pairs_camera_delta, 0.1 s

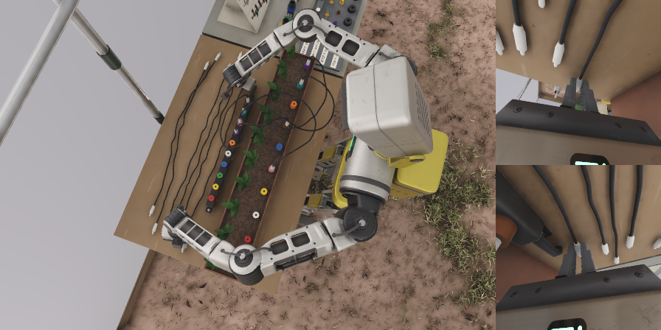R -9 -349 1203, 20 -17 97, -87 -48 10, 11. L -242 297 1071, -7 58 81, 99 15 -2, 10. Base. Camera 1135, 0 -20 -98

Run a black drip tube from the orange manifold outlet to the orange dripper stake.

R: position x=-15 y=-10 z=-32 rotation rx=-0.1 ry=+0.1 rz=+0.0 grip=-11 | L: position x=-8 y=-17 z=-32 rotation rx=+0.0 ry=+0.1 rz=+0.0 grip=-10 | base forward=+0 left=+0 turn_left=+0.0
